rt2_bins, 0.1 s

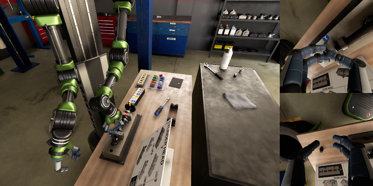R 442 -431 942, 0 1 -100, -43 90 1, 35, tips 0 -27 146, 12 25 147, -12 25 147. L 418 -185 921, -6 -18 -98, 30 94 -19, 0, tips 0 8 127, 12 -10 132, -12 2 126. Base. Camera 907 -402 1599, -59 52 -62, 68 73 -2

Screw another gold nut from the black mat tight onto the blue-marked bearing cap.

0 128 128 128 128 128 128 185 128 128 128 128 128 128 128 128 128 127 128 128 128 128 86 255 128 128 128 128 128 128 128 128 128 128 128 128
